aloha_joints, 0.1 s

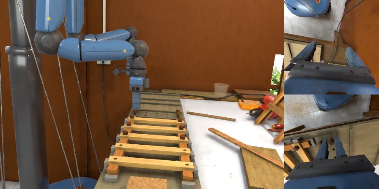R joints -6 -13 106 0 -93 18, 351 -189 73, 0 0 -100, 22 97 0, 25. L joints 18 -9 114 0 -105 -30, 364 305 137, 0 -1 -100, 21 98 -1, 94. Torso joints 814. Base. Camera 241 -1128 349, 13 96 -24, 99 -13 4
[0.308, -0.151, 1.983, 0.005, -1.837, -0.523, 1.00, -0.097, -0.231, 1.852, 0.002, -1.621, 0.322, 0.26, 0.814, 0.000, 0.000, 0.000]

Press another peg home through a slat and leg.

[0.308, -0.151, 1.983, 0.005, -1.837, -0.523, 1.00, -0.097, -0.230, 1.851, 0.002, -1.620, 0.324, 0.00, 0.814, 0.000, 0.000, 0.000]
